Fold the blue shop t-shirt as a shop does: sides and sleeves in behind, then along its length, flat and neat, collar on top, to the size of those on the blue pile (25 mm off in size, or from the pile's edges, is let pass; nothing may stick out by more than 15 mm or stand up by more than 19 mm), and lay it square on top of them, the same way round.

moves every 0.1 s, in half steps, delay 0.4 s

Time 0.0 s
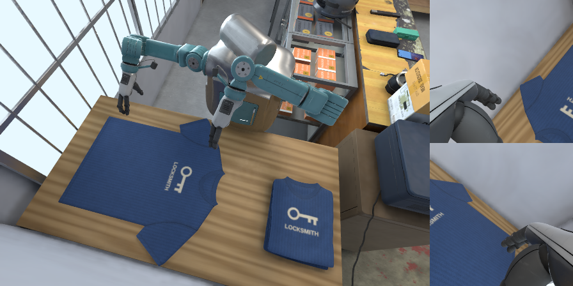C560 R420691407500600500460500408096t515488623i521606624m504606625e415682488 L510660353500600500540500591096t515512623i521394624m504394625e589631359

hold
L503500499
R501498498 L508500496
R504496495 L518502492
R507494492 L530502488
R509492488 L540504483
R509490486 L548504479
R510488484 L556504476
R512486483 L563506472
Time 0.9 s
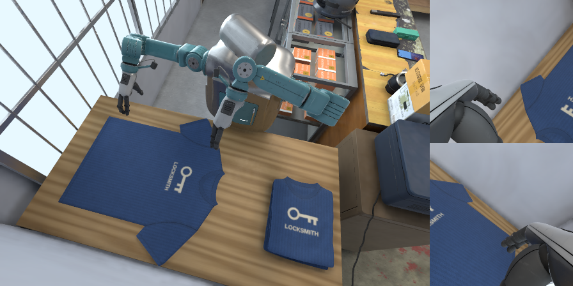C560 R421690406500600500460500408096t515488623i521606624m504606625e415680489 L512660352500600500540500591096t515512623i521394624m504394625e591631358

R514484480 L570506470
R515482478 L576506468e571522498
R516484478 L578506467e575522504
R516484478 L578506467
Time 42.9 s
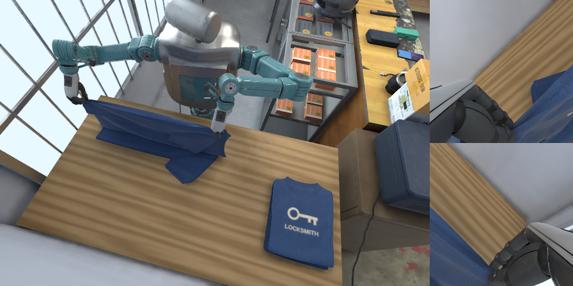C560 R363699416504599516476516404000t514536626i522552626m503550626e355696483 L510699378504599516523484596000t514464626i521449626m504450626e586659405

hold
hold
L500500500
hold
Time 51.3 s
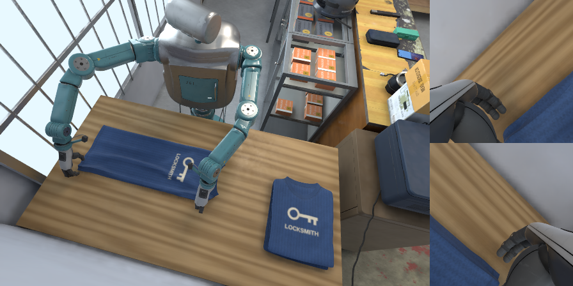C560 R349749358505598518476519405054t515512624i521581625m504582625e367671436 L495750320505598519523480595054t515488624i521419625m504418625e540690393

R519438535493500502500 L505440534493500502500
R525438541494500500500 L506440543493500502500
R527442548494500500500 L506442549493500502500
R529446553493500502500 L506444553495500502500
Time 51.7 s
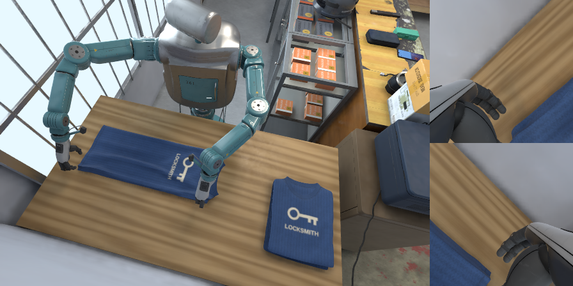C560 R350738361503599514476515404054t515512624i521581625m504582625e364664444 L496739324503599514524485596054t515488624i521419625m504418625e550683392

R534448557495500502500 L505446555495500502500e543464511
R536450558496500501500 L507450558496500501500
R535454555496500501500 L507454558496500501500
R534460553496500501500 L505458555496500501500
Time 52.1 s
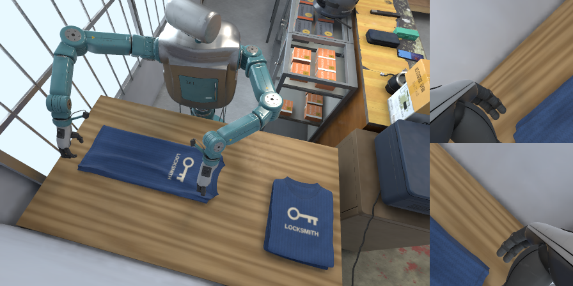C560 R356725370502600508476509403054t515512624i521581625m504582625e360657458 L497726333502600508524491597054t515488624i521419625m504418625e562676394

R530466551495500502500 L505464551496500501500
R527472544 L504470542496500501500
R524476534498500499500 L502476535497500501500
R516484527500500500500 L502482524497502501500
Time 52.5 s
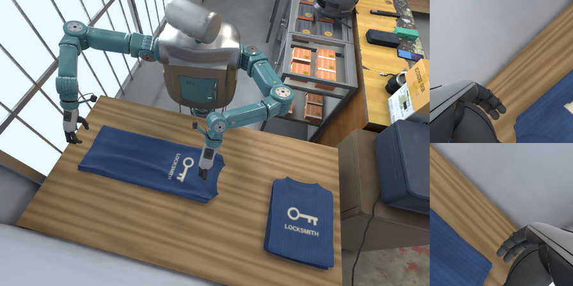C560 R363715382501600504476504403054t515512624i521581625m504582625e355662474 L499715345501600504523496597054t515488624i521419625m504418625e571669396

R508490520500500500500 L503488516
R502496511 L501494509500500500500
hold
hold
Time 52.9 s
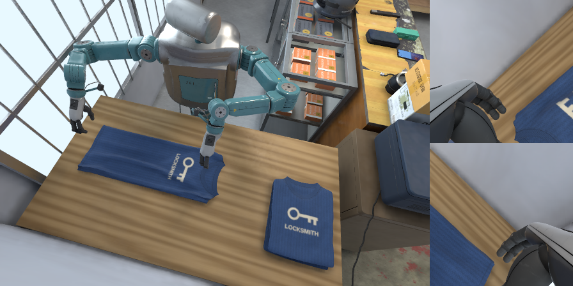C560 R369709390500600500476500403054t515512624i521581625m504582625e353687478 L499709354500600500524500597054t515488624i521419625m504418625e576666399

hold
B500501499
B500503493
B500508482
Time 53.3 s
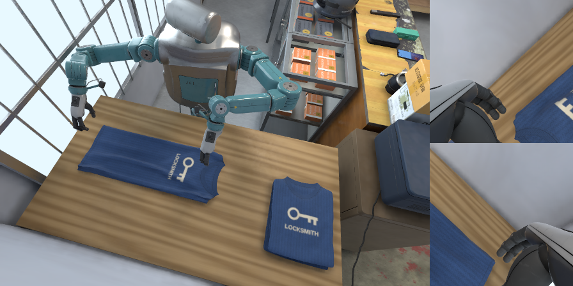C560 R370708392500600500476500403054t515512624i521581625m504582625e354692478 L500708355500600500524500597054t515488624i521419625m504418625e577665399

B500514469
B500519458
B501523448
B501527439
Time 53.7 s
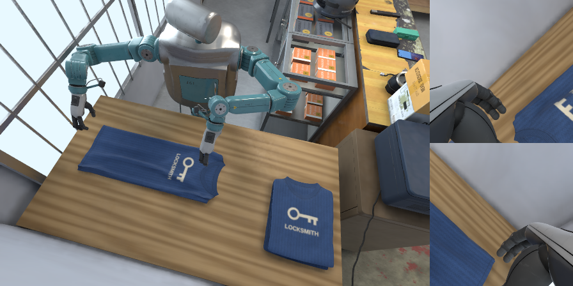C560 R369708394500600500474500403054t515512624i521581625m504582625e354691479 L498708355500600500525500597054t515488624i521419625m504418625e576665398

R501500498 B501530432
B501531428
B502532426
B502532426
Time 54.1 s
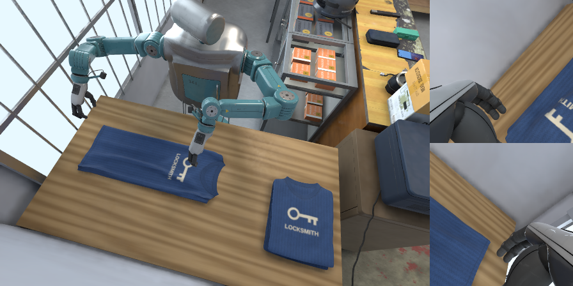C560 R365708411500600500461500408054t515512624i521581625m504582625e361691495 L487708354500600500539500592054t515488624i521419625m504418625e571665388

B502531428
B501529433
B501526440
B500522449
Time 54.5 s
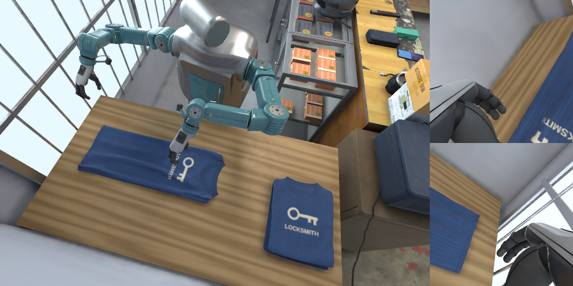C560 R363708438500600500442500419054t515512624i521581625m504582625e377691521 L470708356500600500558500581054t515488624i521419625m504418625e559665370

B500518459
B500513471
B500507484
hold
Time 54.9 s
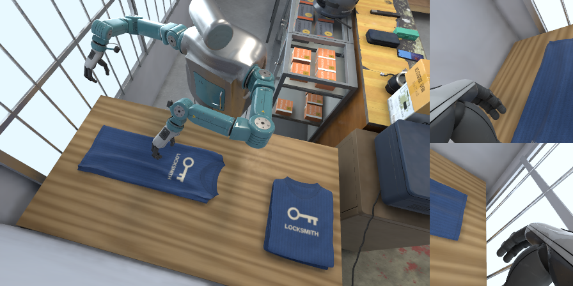C560 R366708463500600500427500432054t515512624i521581625m504582625e398691541 L455708361500600500573500568054t515488624i521419625m504418625e545665357

hold
hold
hold
hold
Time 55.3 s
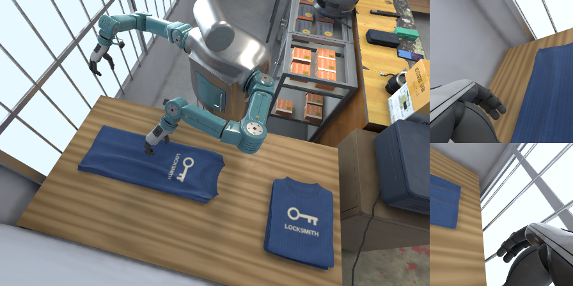C560 R369708472500600500422500438054t515512624i521581625m504582625e409691549 L449708363500600500578500562054t515488624i521419625m504418625e537665351

Re499508497
Re497522490
Re495530483
R501500498
R503502497e497512490 L498502499500502500500
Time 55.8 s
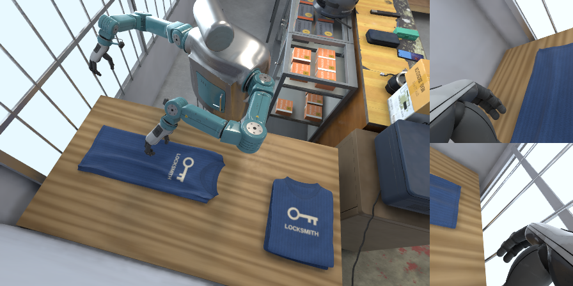C560 R369708472500600500422500438054t515512624i521581625m504582625e408691549 L449708363500600500578500563054t515488624i521419625m504418625e537665352

R508504490500502500500e497500497 L497504497
R514506484500504500500e496490499 L494508493500504500500
R519506477500506500500e493484495 L493510491500508500500
R525508471500506500500 L491512490500510500500
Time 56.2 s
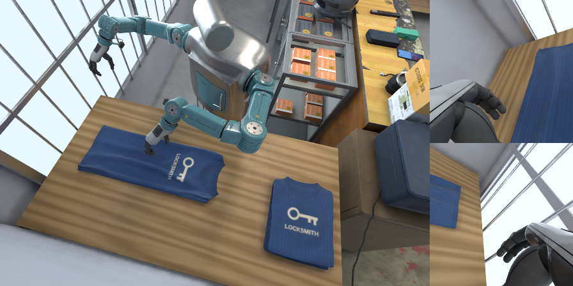C560 R369708471500600500422500438054t515512624i521581625m504582625e408695547 L449708363500600500578500563054t515488624i521419625m504418625e537665352

R529512466500508500500 L488516487500510500500
R533516461500510500500e483508470 L484518486500512500500
R537516456500510500500 L485520484500514500500
R541516451500512500500 L483520481500516500500
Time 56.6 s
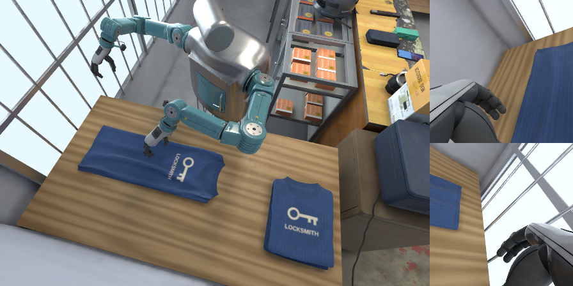C560 R372709468500600500420500440054t515512624i521581625m504582625e407694546 L448710362500600500580500560054t515488624i521419625m504418625e537666351

R545518446500512500500 L482522480499516502500
R550520444500512500500e479522429 L481524482499518502500
R554518441500514500500e479504429 L480524480500518500500
R555518437500516500500e478494420 L480526478500520500500
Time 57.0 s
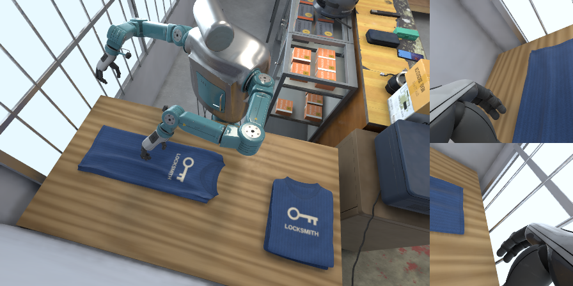C560 R379712460500600500416500445054t515512624i521581625m504582625e403696539 L445713359500600500585500552054t515488624i521419625m504418625e537669351

R558520434500514500500e482492415 L478528477500520500500
R561522433500514500500e486488410 L478530479500520500500
R563520432498516499500e487468408 L478528479499520502500
R566520430499518497500e490444405 L480530480499522502500
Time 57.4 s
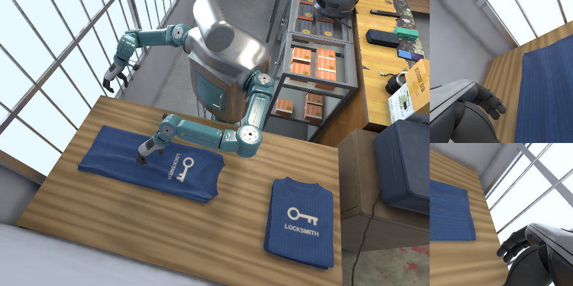C560 R389716448500600500411500454054t515512624i521581625m504582625e398701524 L441718355500600500591500541054t515488624i521419625m504418625e535673351

R566518430501520498500e499430397 L478528479500522500500
R566518430500524500500e510430391 L480528480500522500500
R565518432500526500500e524440387 L479530482500522500500
R564520434500526500500e535454392 L481530482499522502500
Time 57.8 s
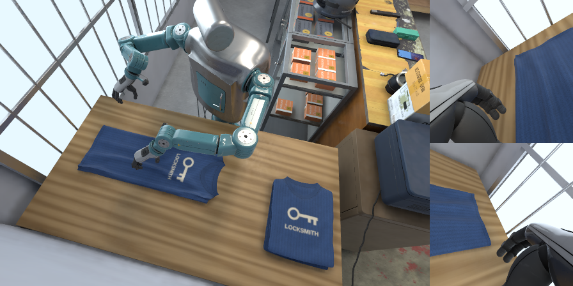C560 R402720434499600500407499464054t515512624i521581625m504582625e395698504 L436724350500600500596500527054t515488624i521419625m504418625e532677351

R561522437498526499500e543468401 L482528485499522502500
R557528442498524499500e547476411 L484530486500520500500
R553532447499522497500e550480422 L485532488500520500500
R547536453501522498500e551482431 L487530489500520500500
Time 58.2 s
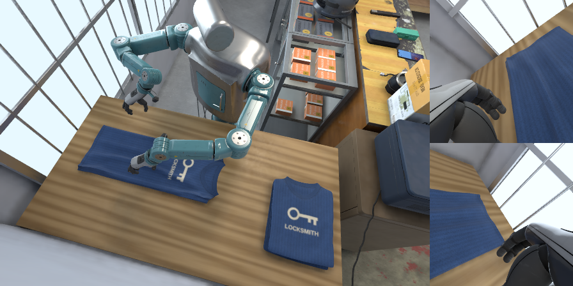C560 R416724419499600500402500481054t515512624i521581625m504582625e397684481 L432731346500600500599500510054t515488624i521419625m504418625e527682353

R542540462500522500500e550484439 L491532490500520500500
R533544467500522500500e549486448 L490534492498518499500
R527548474498520499500e543492458 L494536493498516499500
R522550480498516499500e536506466 L494534498499516502500
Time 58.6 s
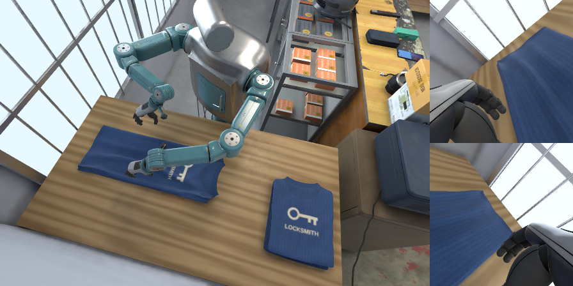C560 R428730406500600500400500499054t515512624i521581625m504582625e407678461 L428737343500600501600500495054t515488624i521419625m504418625e521687357

R516550485500512500500e529522474 L498536499500512500500
R512548490500508500500 L499534497
R509544493498506499500 L500530500
R506538496498504499500 L500524500
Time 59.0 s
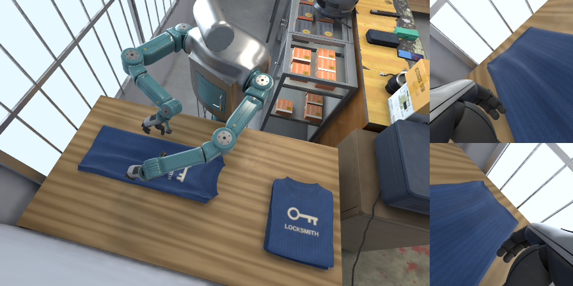C560 R436739399500600500401500515054t515512624i521581625m504582625e417675449 L426744341500600500598500481054t515488624i521419625m504418625e515691361

R504530495500502500500 L500518500
R503520497 L500514500
R502512501
hold
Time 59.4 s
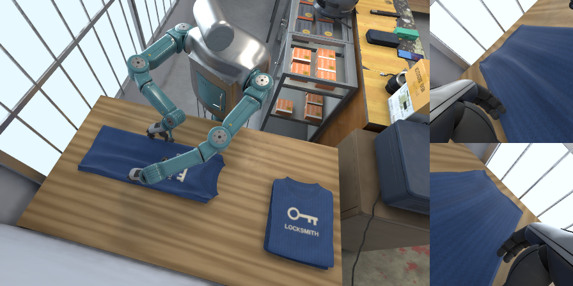C560 R439750396500600500403500523054t515512624i521581625m504582625e422680445 L426752341500600500597500476054t515488624i521419625m504418625e511695365

L500500500
hold
hold
R500506500 L500506500
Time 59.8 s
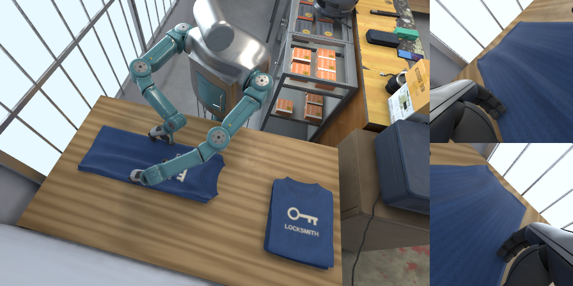C560 R439755395500600500403500524054t515512624i521581625m504582625e424684444 L426755341500600500597500476054t515488624i521419625m504418625e511696366

R500512500 L500512500
R500514500 L498514499
R501512498 L498512499
L500508500
hold
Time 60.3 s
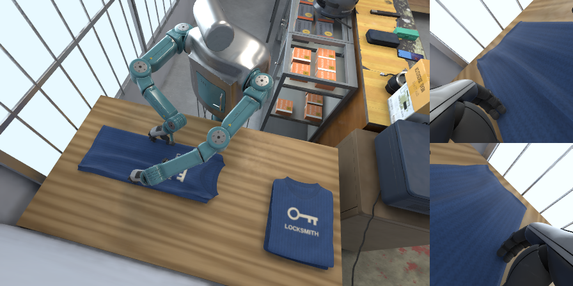C560 R439755396500600500403500524054t515512624i521581625m504582625e424684444 L426755341500600500597500476054t515488624i521419625m504418625e510697366

R500506500i500501501
Rm500499501 Lm500500501
Rt501504500i500497500m500497500 Lt500497500i500503500m500502500
Rt501506500i500495500m500495500 Lt500495500i500505500m500505500
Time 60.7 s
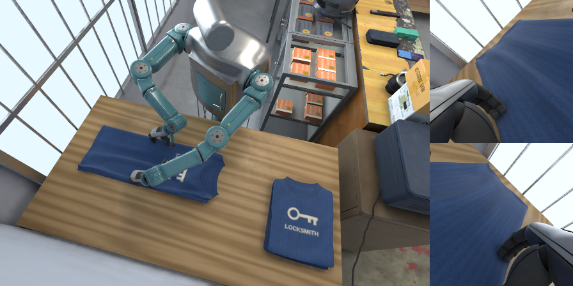C560 R439757395500600500403499524055t514512624i521581625m504582625e424685444 L426757341500600500597500476054t515488624i521419625m504419625e509697367

Rm500495500 Li500505500
Ri500495500m500495500 Lt500495500i500505500m500505500
Rt500504500i500495500m500495500 Lt500496500i500505500m500505500
Rt500504500i500495500m500495500 Lt500496500i500505500
Rt500504500i500495500m500495500 Lt500496500i500505500m500505500
Rt500504500i500494500m500496500 Lt500496500i500505500m500505500
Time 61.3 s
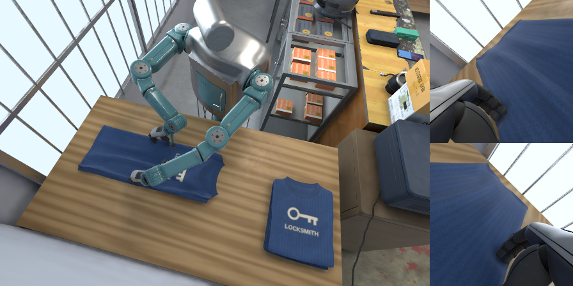C560 R439757395499600500403499524048t515515624i521578626m504578625e424685444 L426757341500600500597500476048t515485624i521422625m504422625e509697367

Rt500504500i500494500m500496500 Lt500495500i500505500
Rt500504500i500494500m500496500 Lt500495500i500505500m500505500
Rt500505500i500494499m500496500 Lt500495500i500505500m500505500
Rt500505500i500494499m500496500 Lt500495500i500505500m500505500
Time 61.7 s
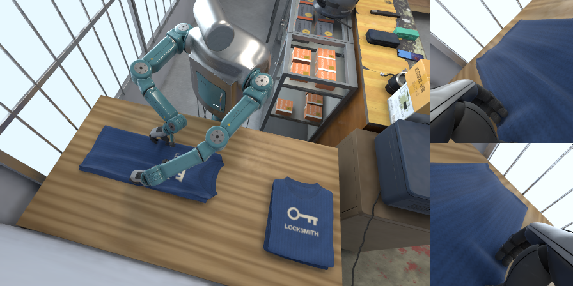C560 R439757395499600500403499524041t515517624i521573626m504573625e424685444 L426757341500600500597500476040t515483624i521427625m504427625e509697367

Rt500505500i500494500m500496501 Lt500494500i500505500m500505500
Rt500505500m500496500 Lt500494500i500505500m500505500
Rt500506500i500495500m500496500 Lt500494500i500506500m500505500
Rt500506500i500494500m500495500 Lt500493500i500506500m500505500
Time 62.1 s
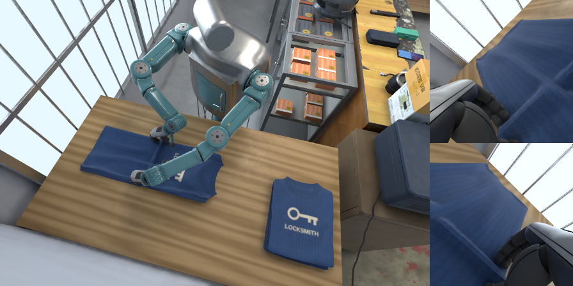C560 R439757395499600500403500524032t515520624i521567626m504568625e424685444 L426757341500600500597500476031t515479625i521433625m504433625e509697367

Rt500507500i500494500 Lt500493500i500506500m500505500
Rt500507499i500493499m500495500 Lt500492499i500507499m500505500
Rt500508499i500492499m500495500 Lt500491499i500508499m500506500
Rt500503499i500492499m500495500 Lt501496499i500508499m500506499
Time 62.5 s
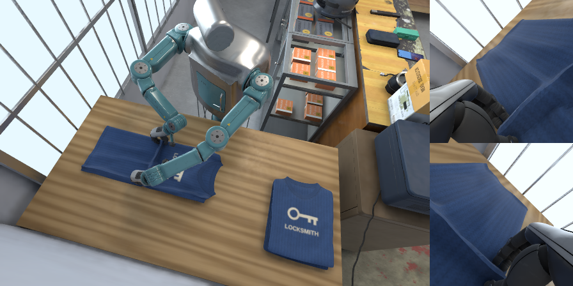C560 R439757395500600500403500524024t515524625i521562626m504563625e424685444 L426757341500600500597500476021t515474625i521438626m504438625e509697367

Ri500492499m500494500 Li500508499m500507499
Ri500492498m500494500 Li500503499m500507499
Ri500493498m500494499 Li499502499m500506499
Rt501502500m500494499 Lt501490497i499508497m500502498
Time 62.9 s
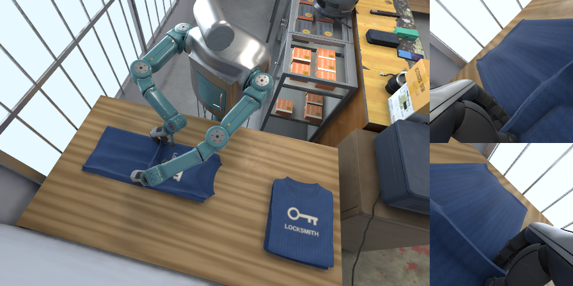C560 R439757395500600500403500524014t515528625i521556626m504559626e424685444 L426757341500600500597500476012t514470625i521444626m504443626e509697367

Rm500494500 Lt503474492i498516493m501506496
Rt501509499i499494498m500497499 Lt505462483i497524487m501511493
Rt503525492i498485493m501493495 Lt506458479i496525486m501512493
Rt505539484i497476487m501488492 Lt506458479m500512493
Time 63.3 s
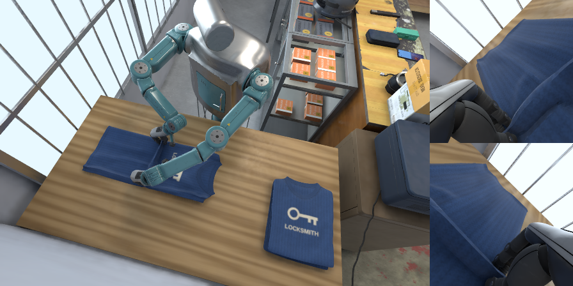C560 R439757395500600500403500524010t514527624i521551626m504553626e424685444 L426757341500600500597500476006t515471625i521449626m504450626e509697367

Rt505542480i496473484m501486492 Li496526485
Rm500487493 Lm499513493
Rt505540481i496473485 Li496527485m501514493
Li496527484
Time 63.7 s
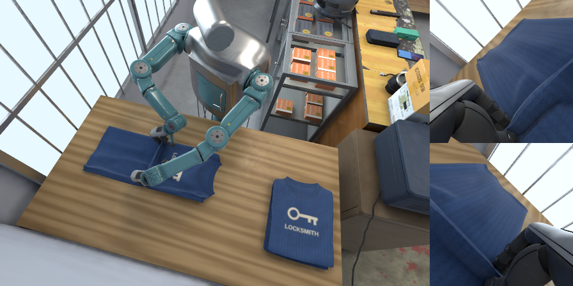C560 R439757395500600500403500524007t515528625i521549625m504550625e424685444 L426757341500600500597500476002t515468624i522451625m507451624e509697367

Rt505541480m502486492 Lt506459479
Rm502485492 Lt506458479
hold
Rt506542480
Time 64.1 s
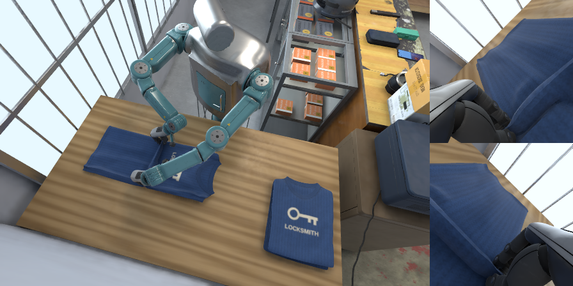C560 R440757395500600500403500524004t515530624i522549625m504550625e424685444 L426757341500600500597500476002t515467624i521451625m505450625e509697367

Li496528484
R500506500
R500504500 L501502498
R500500500 L503498499
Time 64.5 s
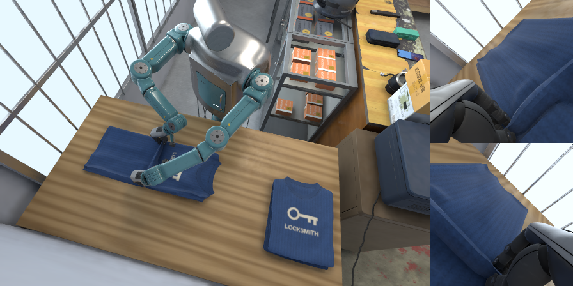C560 R439757395500600500403500524004t515530624i521548625m504549625e424685444 L426757341500600500597500476001t515467624i521451625m504451625e509697367

R502492501 L503492499
R504484501499500497500 L503482499m502514492
R504474499 L505474498499500497500
R505468498e500476500 L507470498
R511466498501500498500 L512466496499500496500
R516464497499500496500 L517464495499500496500
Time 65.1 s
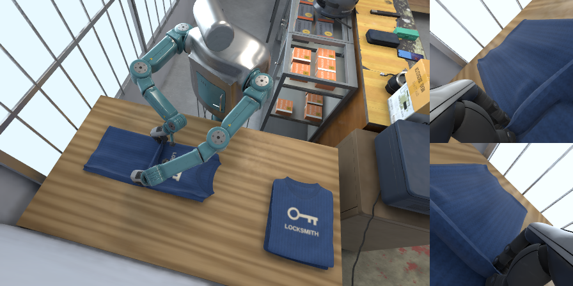C560 R440755395500600500403500523004t515530624i521548625m504549626e424685444 L426755341500600500597500476001t514467624i521451625m504450626e510697366

R520462497498500493500 L521462495499500496500
R524462494 L525462494499500496500
R528462493499500496500 L531462492498500493500
R532462493498498493500 L535460491498498493500e532470476
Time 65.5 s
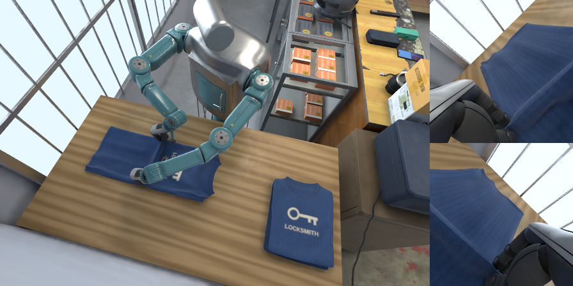C560 R442748395502600499403502524004t515530624i521548625m504549626e423681444 L428749340503600499597497476001t514467624i521451625m503451625e513694363

R532462493498498493500 L535460491498498493500
R532460493498498493500 L535460491500498494500
R531458492500498494500t505543480 L535458491500498494500
R526458493500496494500 L533458491500496494500
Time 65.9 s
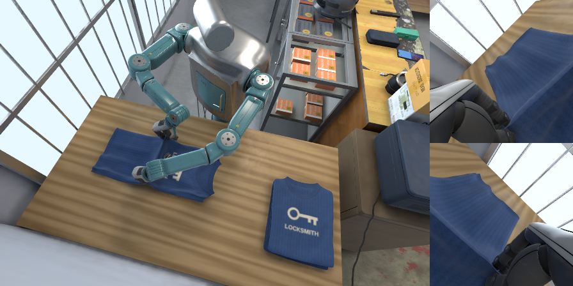C560 R447740394506600498403506523004t515530624i521548625m504549626e424677443 L434740339507600498597493476001t514467624i521451625m503451625e519690359

R524456494499496496500 L531456492499496496500
R519456494499496496500m501484491 L528458493499496496500
R517458494499496496500e508468501 L526458493499496496500
R515460495499494497500e510460502 L524458494499496496500
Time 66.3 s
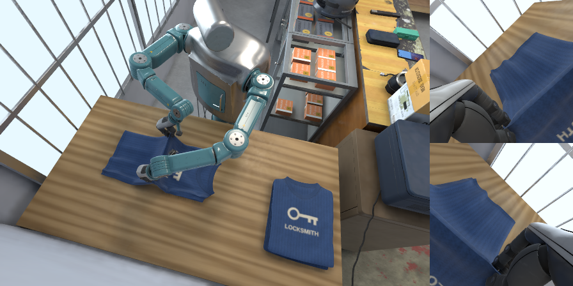C560 R454731392511599498403511522003t515530624i521548625m504549626e427673442 L442731337511599497597488478001t514467624i521451625m503451625e526684354

R512462496499494497500e512456502 L521460495499496496500
R512464496499496497500e509462505 L519464494499496497500
R510468495499498497500 L517468495501496498500
R508472496501496498500e508478503 L515472495501496498500
